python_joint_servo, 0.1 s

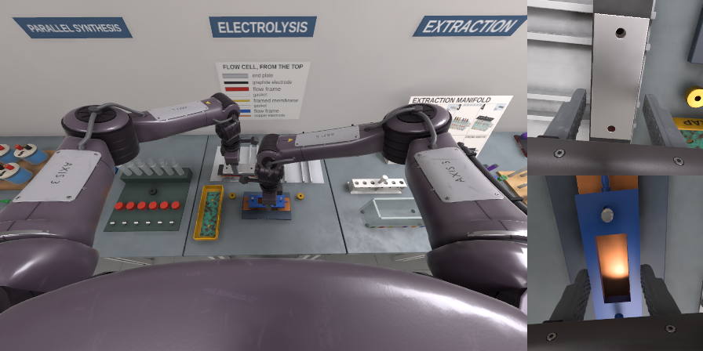R joints 84 13 -112 93 -66 -7 80, 416 -20 908, 0 0 -100, 100 -2 0, 49. L joints 83 17 -106 63 -71 2 46, 571 118 930, 0 0 -100, -100 1 0, 57. Torso joints 848. Base. Head 0 57. Camera 127 1 1545, 54 0 -84, 0 -100 0
right.servo_j([1.465, 0.234, -1.963, 1.617, -1.159, -0.125, 1.401])
right.gripper.move(0.049)
left.servo_j([1.454, 0.301, -1.851, 1.091, -1.232, 0.039, 0.799])
left.gripper.move(0.057)
torso.move(0.848)
base.move(0.000, 0.000, 0.000)
head.move(0.001, 0.999)

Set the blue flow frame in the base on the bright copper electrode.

right.servo_j([1.456, 0.233, -1.969, 1.609, -1.150, -0.131, 1.395])
right.gripper.move(0.043)
head.move(0.002, 0.997)
